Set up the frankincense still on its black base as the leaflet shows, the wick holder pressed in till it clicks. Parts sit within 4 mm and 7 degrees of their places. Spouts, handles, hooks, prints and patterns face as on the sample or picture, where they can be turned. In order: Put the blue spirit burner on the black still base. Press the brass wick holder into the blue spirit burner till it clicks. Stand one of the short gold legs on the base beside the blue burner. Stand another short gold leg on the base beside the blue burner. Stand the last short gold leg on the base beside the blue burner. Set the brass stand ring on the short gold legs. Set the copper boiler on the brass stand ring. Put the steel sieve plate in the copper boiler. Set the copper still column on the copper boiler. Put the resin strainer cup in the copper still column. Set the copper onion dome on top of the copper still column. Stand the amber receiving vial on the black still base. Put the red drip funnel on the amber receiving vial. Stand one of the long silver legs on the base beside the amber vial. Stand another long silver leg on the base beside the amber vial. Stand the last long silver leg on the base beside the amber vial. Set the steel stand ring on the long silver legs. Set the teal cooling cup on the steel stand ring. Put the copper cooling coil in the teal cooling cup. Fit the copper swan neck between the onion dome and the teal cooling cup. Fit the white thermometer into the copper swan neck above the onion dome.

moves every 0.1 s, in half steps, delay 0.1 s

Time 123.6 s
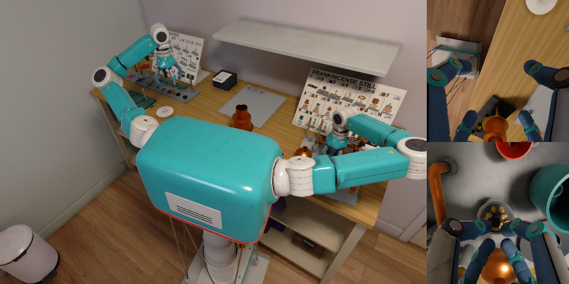C544 R614715439500600500403500477021t500481622i515500622m500515622r485500622e631645371 L439656516499600500448500586079t500547623i547500623m500454623r453500623e382635487

hold
hold
R504504501
R508512501500500498500i501500500m500501500r499500500
R504518499
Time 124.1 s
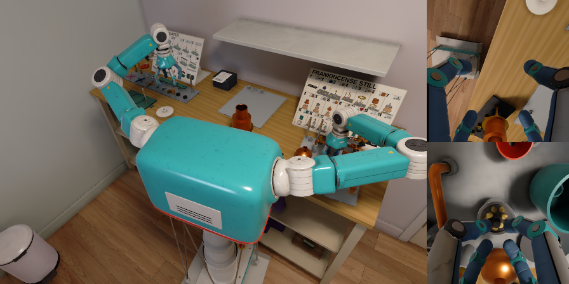C544 R614716439500600500403500477023t500482623i518500623m500518623r482500623e631646371 L439656516499600500448500586079t500547623i547500623m500454623r453500623e382635487

R500520498
R500516498
R500510498
hold
hold
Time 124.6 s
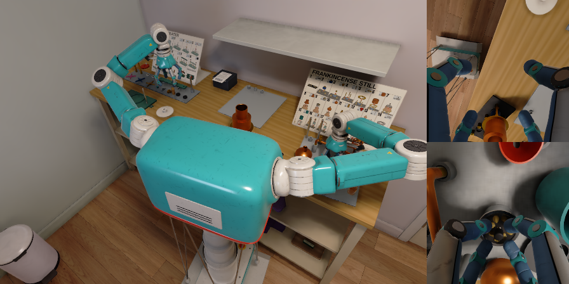C544 R615721439501600500403501477024t500481623i519500623m500519623r481500623e631648372 L439656516499600500448500586079t500547623i547500623m500454623r453500623e382635487

hold
Rt500506500i495500500m500495500r505500500
hold
Ri495500500m500495500r505500500
Rt500506500i494500500m500494500r506500500
